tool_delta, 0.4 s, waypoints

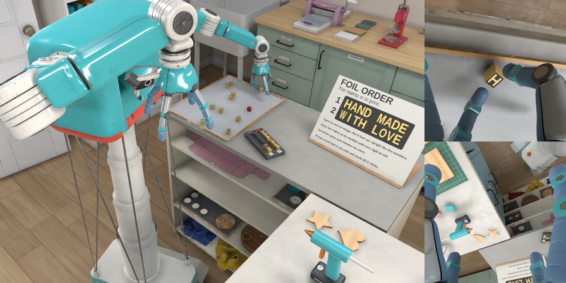R -69 466 696, 0 100 0, 37 0 93, 126, tips 0 -73 123, 72 0 123, 0 72 123, -72 0 123. L 244 949 1691, 10 99 2, 97 -10 22, 26, tips 0 20 123, 95 0 110, 0 -20 124, -96 0 108. Base. Camera 990, 0 61 79, 100 -1 0

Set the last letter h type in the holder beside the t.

R500500500r500500500 L501499509500500500489t500496500i501500499m500506500r500500500 B500500500
